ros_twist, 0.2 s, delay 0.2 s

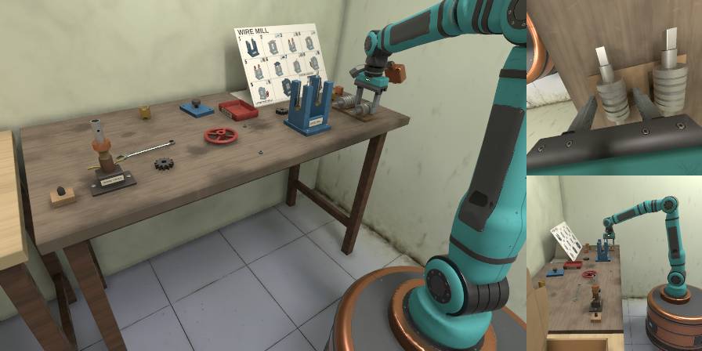R 700 0 841, 0 -1 -100, 91 42 0, 64. Base. Camera -323 598 1257, 81 -17 -55, -18 -98 4

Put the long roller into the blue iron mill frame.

twist: {linear: {x: 0.000, y: 0.002, z: -0.002}, angular: {x: 0.00, y: 0.00, z: 0.00}}
gripper: {position: 0.032}
cmd_vel: {linear: {x: 0.000, y: 0.000}, angular: {z: 0.00}}
